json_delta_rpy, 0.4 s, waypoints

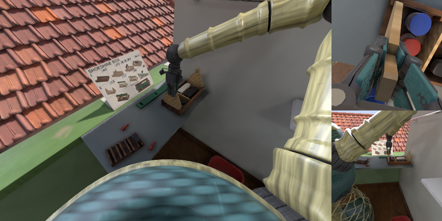R 670 -72 156, 0 1 -100, 74 -68 0, 12. Base. Camera 128 -4 609, 66 -3 -75, -5 -100 0

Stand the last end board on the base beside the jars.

{"arm": {"position": {"x": -0.2, "y": -0.2, "z": -10.3}, "grip": 0.06}, "base": {"forward": 0.1, "left": 0.0, "turn_left": 0.0}}
